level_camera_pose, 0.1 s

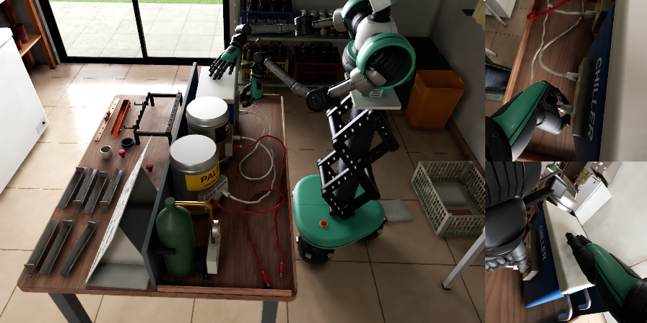R -61 896 1549, -12 98 -16, -55 -20 -81, 28, tips 55 104 74, 25 141 98, 10 153 102, -20 144 98, -40 122 85. L 3 987 1490, -60 75 27, -41 -58 70, 6, tips 9 -37 122, 16 -72 126, 7 -45 63, -10 -43 56, -22 -42 51. Base. Camera 1080, 0 68 73, 100 0 0
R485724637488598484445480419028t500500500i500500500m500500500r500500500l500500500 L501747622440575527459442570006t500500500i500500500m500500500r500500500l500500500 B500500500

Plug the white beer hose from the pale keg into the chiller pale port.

R486728637494599490447488416013i500498502m510472520r501500500l500499501 L500747622440575527459442570027t505518502i499491498m500501505r500501504l500502504
